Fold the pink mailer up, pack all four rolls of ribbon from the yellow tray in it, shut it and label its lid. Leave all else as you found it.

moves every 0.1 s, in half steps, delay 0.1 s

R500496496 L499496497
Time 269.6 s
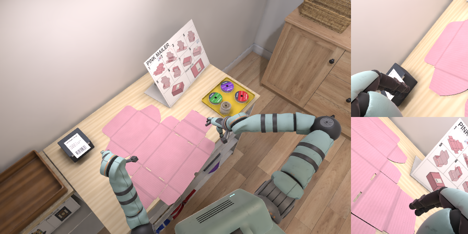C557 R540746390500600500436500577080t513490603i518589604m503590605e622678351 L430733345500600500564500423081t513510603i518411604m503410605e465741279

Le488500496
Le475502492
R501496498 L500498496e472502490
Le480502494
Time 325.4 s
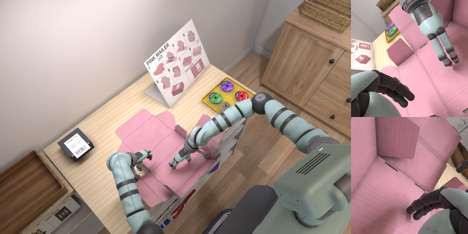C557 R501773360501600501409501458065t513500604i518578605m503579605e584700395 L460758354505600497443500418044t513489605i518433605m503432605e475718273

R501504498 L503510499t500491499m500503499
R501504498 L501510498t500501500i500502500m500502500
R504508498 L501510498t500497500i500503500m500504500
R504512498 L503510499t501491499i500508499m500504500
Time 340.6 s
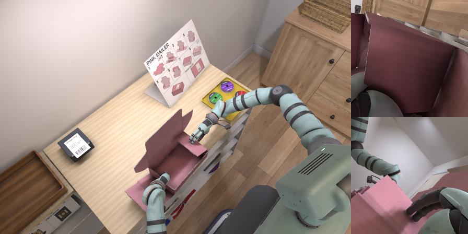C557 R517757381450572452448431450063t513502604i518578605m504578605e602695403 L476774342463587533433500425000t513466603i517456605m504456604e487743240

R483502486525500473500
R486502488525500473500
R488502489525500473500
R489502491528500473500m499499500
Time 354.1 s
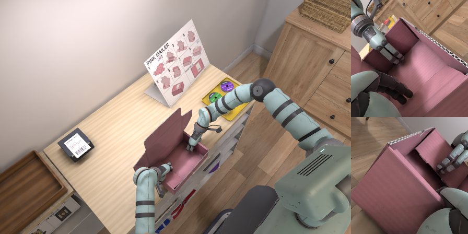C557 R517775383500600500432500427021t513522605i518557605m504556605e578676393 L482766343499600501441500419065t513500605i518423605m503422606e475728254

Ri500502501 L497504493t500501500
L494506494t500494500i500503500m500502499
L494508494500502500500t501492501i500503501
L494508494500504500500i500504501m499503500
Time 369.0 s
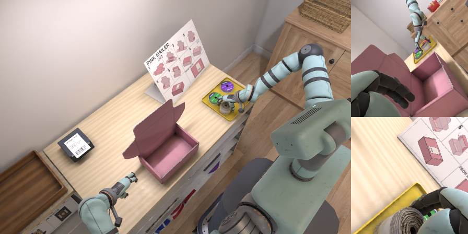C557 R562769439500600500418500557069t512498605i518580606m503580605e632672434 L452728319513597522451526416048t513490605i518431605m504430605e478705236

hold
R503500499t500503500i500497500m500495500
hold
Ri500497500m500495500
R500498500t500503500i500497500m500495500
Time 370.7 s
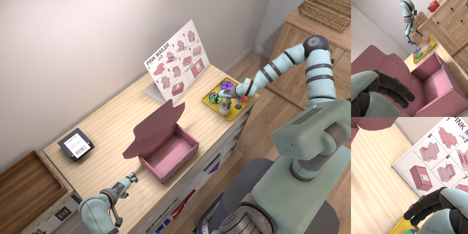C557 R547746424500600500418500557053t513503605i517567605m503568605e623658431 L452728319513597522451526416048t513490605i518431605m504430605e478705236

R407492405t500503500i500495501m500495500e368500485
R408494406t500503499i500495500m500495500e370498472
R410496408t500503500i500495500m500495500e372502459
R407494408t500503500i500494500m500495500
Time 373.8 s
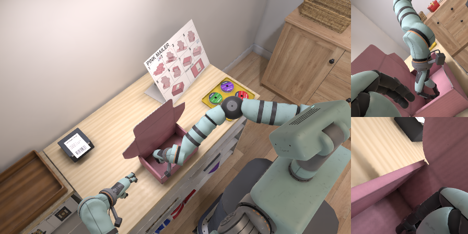C557 R475769362500600500418500557000t512535604i518542605m504541605e552691385 L451728319513597522451526417048t513490605i518431605m504430605e478705236

R506458499t500484502i501517503m499516503
R508432498t500467502i502534502m499532503
R510410499t500464500i500537500m500533501
R530416517i499526497
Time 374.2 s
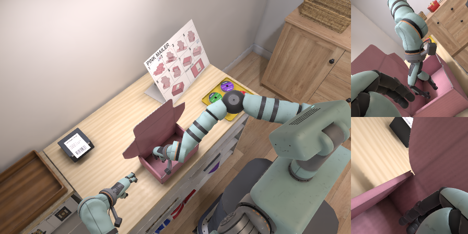C557 R476756361500600500418500557047t512509607i519570608m503567608e552682388 L451728319513597522451526417048t513490605i518431605m504430605e478705236

R563440546m501515497e533434562
R585464570e552444582
R595482581
R599492582
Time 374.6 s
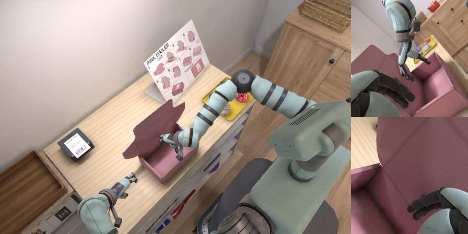C557 R492747375499600500418499557073t512496605i518582605m504582605e564670406 L452728319513597522451526417048t513490605i518431605m504430605e478705236

R599494582
R599494582
R599496582
R598496584e600484556
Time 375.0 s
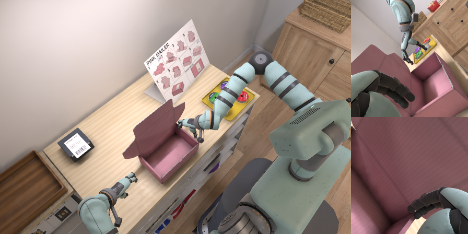C557 R514746393499600500418499557074t512496605i518583605m504582605e584666423 L451728318513597522451526417048t513490605i518431605m504430605e478705236

R598496584498502499500
R598498584497502501500
R599502586495502504500
R598502588491504506500
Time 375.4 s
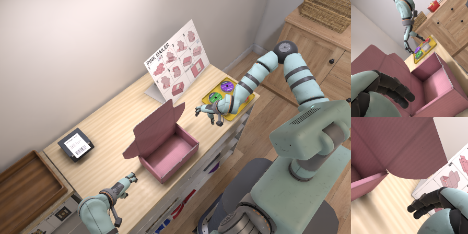C557 R535746412497600498419499558074t512496605i518583605m504582605e612665433 L451728319513597522451526417048t513490605i518431605m504430605e478705236

R595504589490506508500e635502505
R595506589488508511500e631498490
R593508587485508512500e619498480
R584508579486506510500e597498475
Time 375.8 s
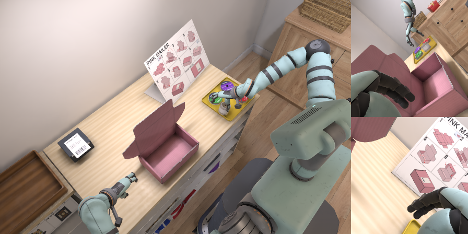C557 R555748431489599488422498562074t512496605i518583605m504582605e641665431 L452728319513597522451526417048t513490605i518431605m504430605e478705236

R569504567489506510500e567496477
R545502544493504507500e536496485
R520498518
hold
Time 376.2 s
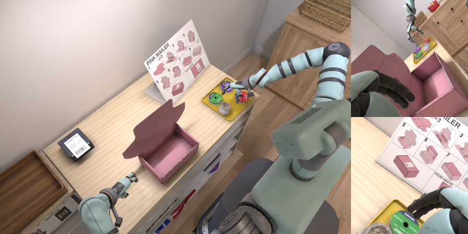C557 R565748441483597483423498564074t512496605i518583605m504582605e651664427 L452728319513597522451526416048t513490605i518431605m504430605e478705236

hold
hold
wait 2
R501498498
R499500497
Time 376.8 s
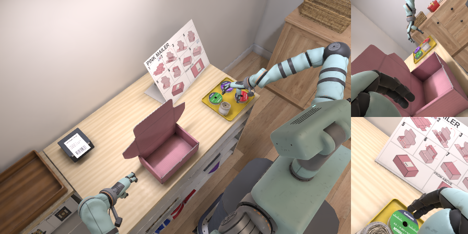C557 R565748441483597483423498564074t512496605i518583605m504582605e651664427 L452728319513597522451526416048t513490605i518431605m504430605e478705236

hold
hold
hold
R496518492
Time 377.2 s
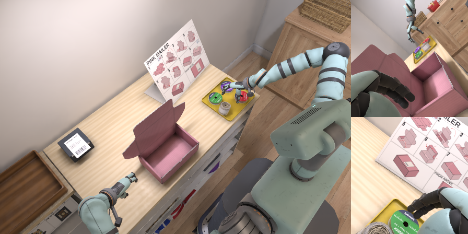C557 R565749441483597483423498564074t512496605i518583605m504582605e651665427 L452728319513597522451526416048t513490605i518431605m504430605e478705236

R489540488
R487550487
R489552488
R490548489
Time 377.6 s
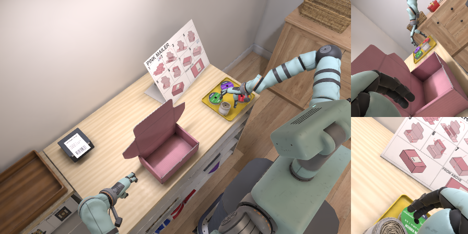C557 R562760438484597483423498564074t512496605i518583605m504582605e646673431 L452728319513597522451526416048t513490605i518431605m504430605e478705236

R494540491
R497532493
R497524493
R499512494
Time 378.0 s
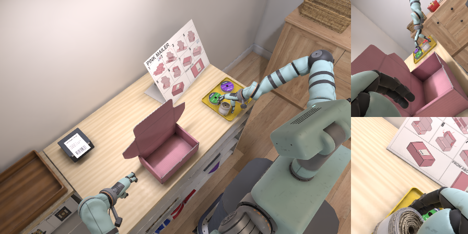C557 R561768437483597483423498564074t512496605i518583605m504582605e644679432 L452728319513597522451526416048t513490605i518431605m504430605e478705236

hold
hold
hold
R503500499t500504500i500495500m500495500
hold
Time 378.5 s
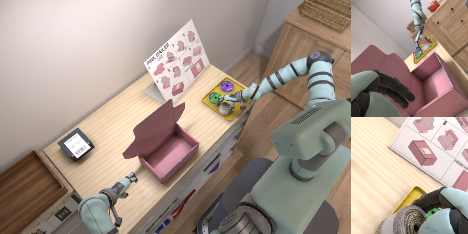C557 R560768437483597483423498564072t512497605i518582605m504582605e643680432 L452728319513597522451526416048t513490605i518431605m504430605e478705236

R500500500t500504500i500495500m500495500
Rt500504500i500495500m500495500
Rt500504500i500495500m500495500
Rt500504500i500495500m500495500
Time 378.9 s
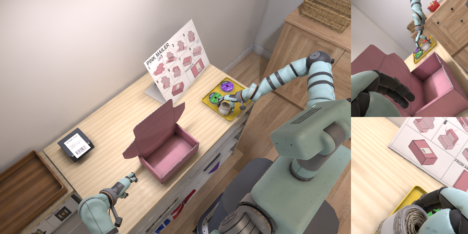C557 R560769437483597483423498564060t512502605i518575605m504575605e643680432 L452728319513597522451526416048t513490605i518431605m504430605e478705236

Rt500504500i500495500m500495500
Rt500504500i500495500m500495500
Rt500504500i500495500m500495500
Rt500504500i500495500m500495500
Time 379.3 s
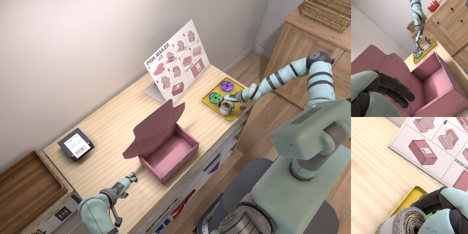C557 R560769437483597483423498564052t512505605i518569605m504570605e643680432 L452728319513597522451526416048t513490605i518431605m504430605e478705236

Rt500502500i500498500m500499500
Rt501511500i500494500m500498500
Rt501519498i500489499m500495499
Rt501522498i499487499m500494499
Rt501522497i499486498m500492498
Ri499485497m500491498
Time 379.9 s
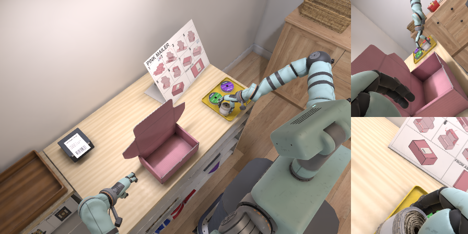C557 R560769437483597483423498564048t513508605i518568606m503569605e643680432 L452728319513597522451526416048t513490605i518431605m504430605e478705236

hold
hold
R502470497506500494500
R501440496513498487500e488446500
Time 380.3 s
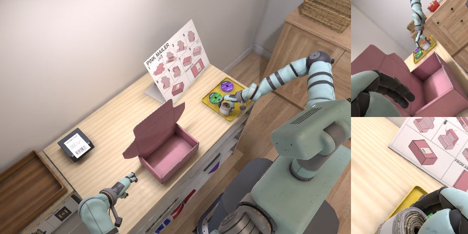C557 R560767437485598485423498564048t513507605i518567605m503569605e643678432 L452728319513597522451526416048t513490605i518431605m504430605e478705236

R492414490518496483500
R480402480520496480500
R454422450517496482500
R428452424509498489500
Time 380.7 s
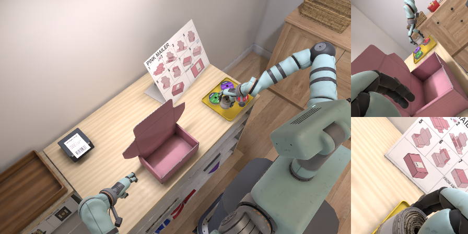C557 R555749431498600498421499562048t513507605i518567605m503569605e637666432 L452728318513597522451526416048t513490605i518431605m504430605e478705236

R414474412e382490509
R407486408501498498500e369494500
R407492408e365500488
R408494406
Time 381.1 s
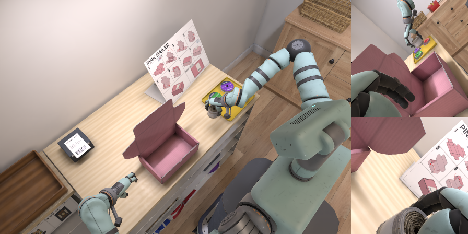C557 R535746412501600500421500561048t513507605i518567605m503569605e609665432 L451728319513597522451526416048t513490605i518431605m504430605e478705236

R407494408500498500500
R408494411
R408496411499496502500
R407496413
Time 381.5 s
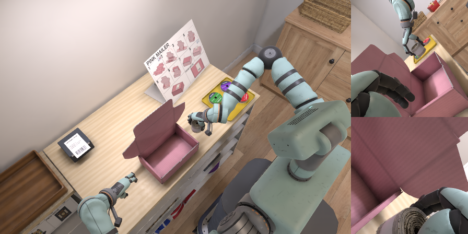C557 R513745392501600500420501560048t513507605i518567605m503569605e582667422 L451728318513597522451526416048t513490605i518431605m504430605e478705236

R406498414501496503500e403514425
R404498413
R407496413
R409500416499498502500
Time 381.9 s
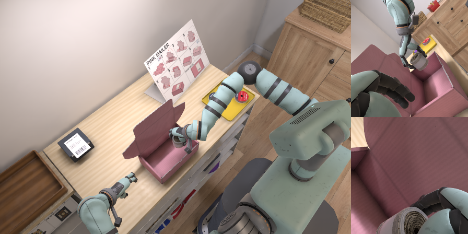C557 R492746372501600500419501559048t513507605i518567605m503569605e562670403 L451728318513597522451526416048t513490605i518431605m504430605e478705236

R416516431499496502500
R430536450499496504500
R455556480
R481572504
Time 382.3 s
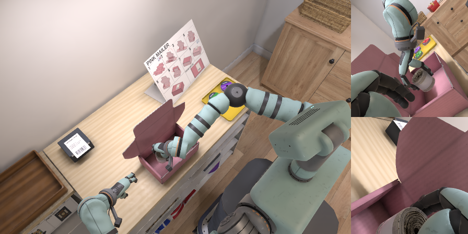C557 R476754360502600500418501557048t513507605i518567605m503569605e552682388 L451728318513597522451526416048t513490605i518431605m504430605e478705236

R496576509t500522497i500486498
R503570507
R504546505
R502524504e505534496
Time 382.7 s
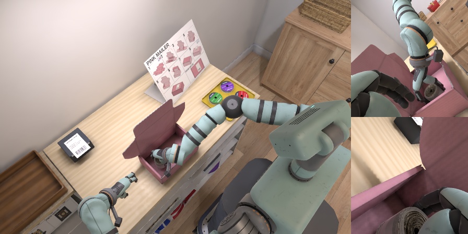C557 R475768361501600500418500557048t512507605i518567605m503569605e552693385 L451728319513597522451526416048t513490605i518431605m504430605e478705236

R503510502
hold
hold
hold
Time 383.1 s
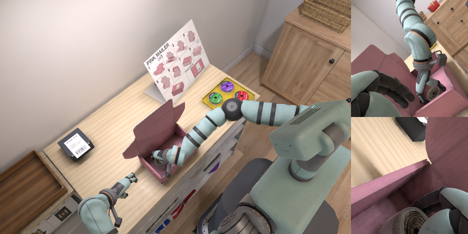C557 R475770361500600500418500557048t512507605i518567605m503569605e553695385 L451728319513597522451526416048t513490605i518431605m504430605e478705236

hold
hold
hold
R503494502 L503496502
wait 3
Rt501511499i499493499m500496499
Rt501500500i500499500m500499500e503512499
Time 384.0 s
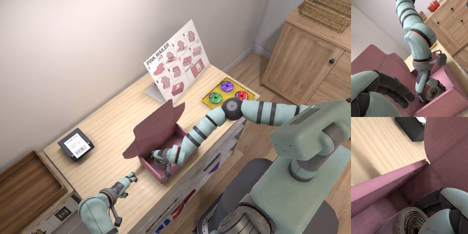C557 R475770362500600500418500557048t512507605i518567605m503569605e553695386 L451728319513597522451526416048t513490605i518431605m504430605e478705237

Rt500499500i500501500m500501500
R504496501t500499500i500502500m500502500
Rt500499500i500502500m500503500
R503492499t500498500i500503500m500503500
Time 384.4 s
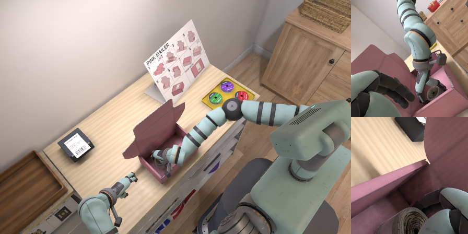C557 R475770362500600500418500557052t512505604i518569605m503570605e553696386 L451728319513597522451526416048t513490605i518431605m504430605e478705237

R504470498t500492500i500510500m500509500e502496508
R506444499t500488499i500515500m500514500
R510418499t501487499i500516499m500516500
R518406505
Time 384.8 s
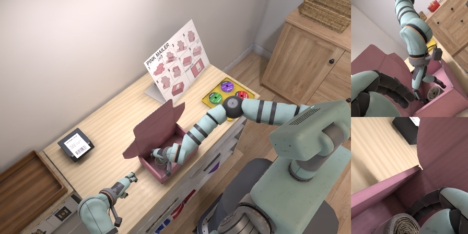C557 R476761361500600500418500557073t512496604i518581606m503581605e554691390 L451728319513597522451526416048t513490605i518431605m504430605e478705237

R546424532i499505499
R576454559
R593476577
R598490584e573474589
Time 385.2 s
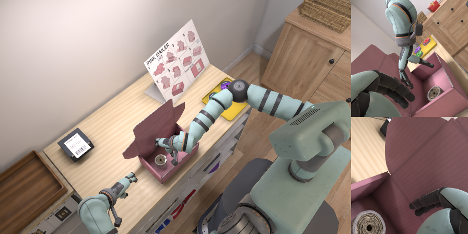C557 R487748370499600500418499557080t513490603i518589604m503589605e564681407 L451728319513597523451526417048t513490605i518431605m504430605e478705237

R600496585e582478583
R600498585e591484576
R601498583
R601498583
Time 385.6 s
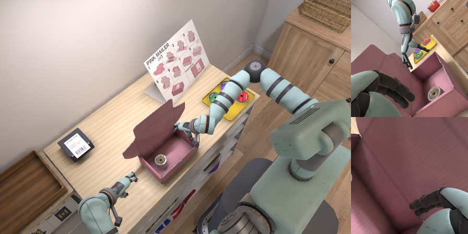C557 R509747389499600500418499557080t513490603i517589604m503589605e584677425 L451728319513597522451526417048t513490605i518431605m504430605e478705236

R600498585499498497500
R600498585499496497500
R600498585499492497500e630486528
R600500585499486497500e634482514
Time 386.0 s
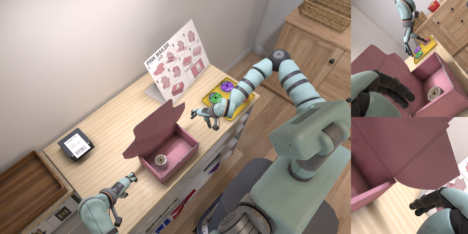C557 R530746407499600500416499555080t513490603i517589604m503589605e612675434 L451728319513597522451526417048t513490605i518431605m504430605e478705236

R599500586501480498500e636478501
R599500586500474500500e630476487
R597500585498472499500e619472475
R594502586499470497500e594470470
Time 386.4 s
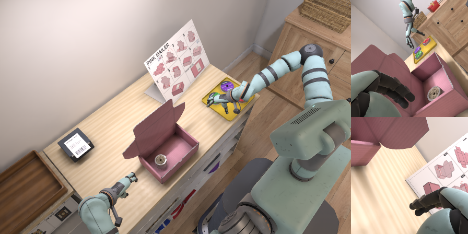C557 R552747426500600500408500540080t513490603i517589604m503589605e642670432 L452728319513597522451526417048t513490605i518431605m504430605e478705237

R587502579501472498500
R582500573500474500500
R580500574500474500500
R580498574501474498500
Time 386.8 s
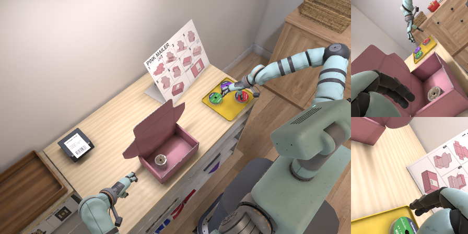C557 R571748444500600500402500520080t513490603i517589604m503589605e656665425 L452728319513597522451526417048t513490605i518431605m504430605e478705237

R577498569500474500500
R567498558500476500500
R551498543500482500500
R525498521
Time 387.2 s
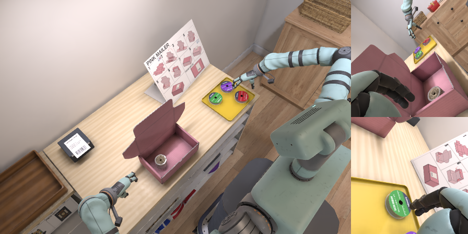C557 R587748459500600500400500502080t513490603i517589604m503589605e661668423 L452728319513597522451526416048t513490605i518431605m504430605e478705237

hold
hold
hold
hold
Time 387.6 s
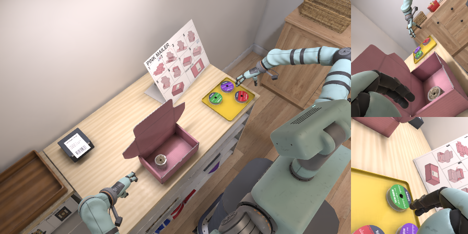C557 R588748460500600500400500500080t513490603i517589604m503589605e661668423 L452728319513597522451526416048t513490605i518431605m504430605e478705237

hold
R501498496 L502498497
hold
hold
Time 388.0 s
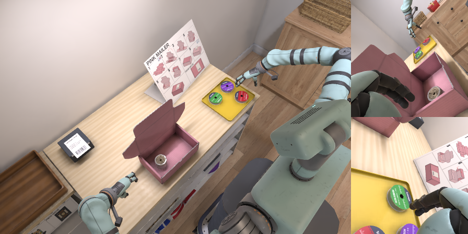C557 R588748460500600500400501500080t513490603i517589604m503589605e661668423 L452728319513597522451526416048t513490605i518431605m504430605e478705236

R500522500
R498548499
R497568501
R499578502
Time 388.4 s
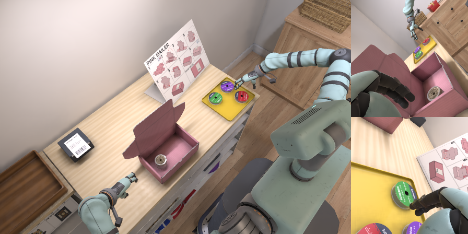C557 R588758460501600500400501500080t513490603i517589604m503589605e658673426 L452728319513597522451526416048t513490605i518431605m504430605e478705236

R500572500502500501500e487552513 Le500500500
R501558498e496554507 L501496498
R502540497
R501526498
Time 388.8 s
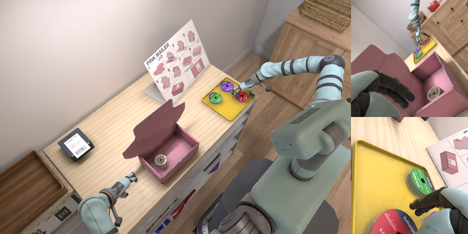C557 R587772460500600500400500500080t513490603i517589604m503589605e656683428 L452728319513597522451526416048t513490605i518431605m504430605e478705236

R501512498
R501502498
hold
hold
hold
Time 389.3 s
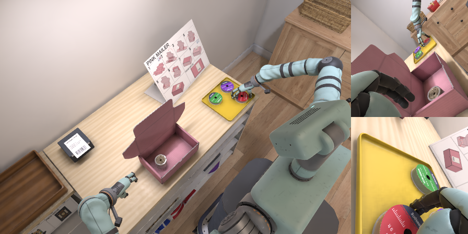C557 R587774460500600500400500500080t513490603i517589604m503589605e655684428 L452728319513597522451526416048t513490605i518431605m504430605e478705236

hold
hold
R502496501
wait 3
R501498498t500509501i500495501m500495500
R501500498
Rt500508501i500495501m500495500
